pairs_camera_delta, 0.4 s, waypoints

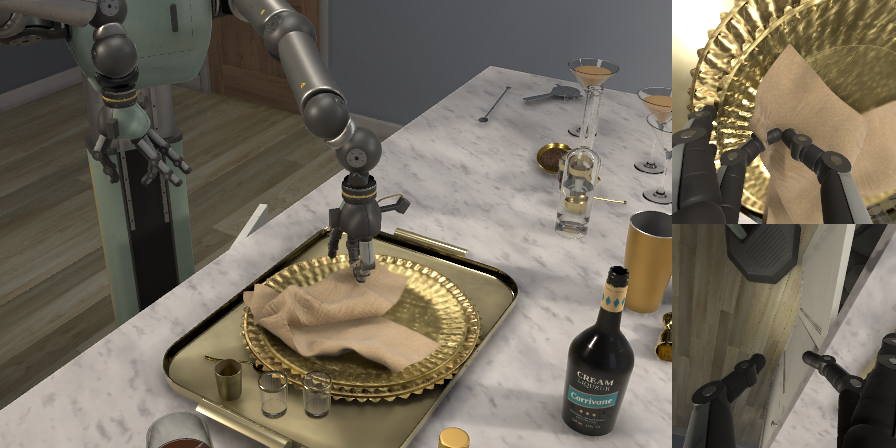R -385 -90 1520, -1 86 50, 99 8 -11, 42, tips 0 -31 145, 23 103 129, 0 29 147, -23 99 132. L 43 87 1453, 2 90 45, 33 41 -85, 0, tips 0 6 144, 23 -81 144, 0 -9 147, -23 -85 141. Camera 861, 0 -86 -50

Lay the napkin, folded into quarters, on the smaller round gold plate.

R: position x=+0 y=-1 z=+1 rotation rx=-0.1 ry=+0.0 rz=+0.0 grip=+1 thumb thumb_x=+0 thumb_y=+0 thumb_z=+0 index index_x=+0 index_y=+0 index_z=+0 middle middle_x=+0 middle_y=+0 middle_z=+0 ring ring_x=+0 ring_y=+4 ring_z=-4 | L: position x=+3 y=-30 z=-4 rotation rx=-0.1 ry=-0.1 rz=+0.0 thumb thumb_x=+0 thumb_y=-16 thumb_z=-8 index index_x=+0 index_y=+3 index_z=+1 middle middle_x=+0 middle_y=+25 middle_z=-14 ring ring_x=+0 ring_y=+8 ring_z=+5
